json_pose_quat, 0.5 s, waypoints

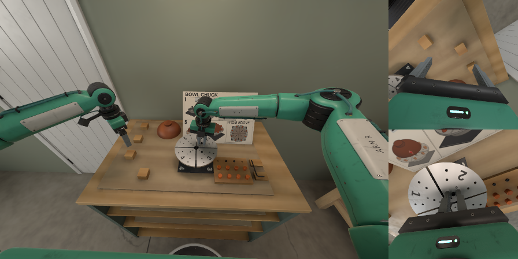R 596 -18 113, 0 1 -100, -21 -98 -1, 16. L 546 342 186, -1 0 -100, 70 71 0, 104. Base. Camera 140 5 604, 75 3 -66, 3 -100 0
{"right": {"position": [0.596, -0.018, 0.113], "rotation": [0.004, -0.995, 0.103, -0.002], "gripper": 0.016}, "left": {"position": [0.546, 0.342, 0.186], "rotation": [0.003, -0.378, -0.926, 0.001], "gripper": 0.104}, "base": [0.000, 0.000, 0.000]}

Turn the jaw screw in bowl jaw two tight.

{"right": {"position": [0.596, -0.019, 0.114], "rotation": [0.003, -0.899, -0.438, -0.004]}, "left": {"rotation": [0.004, -0.378, -0.926, 0.000]}}
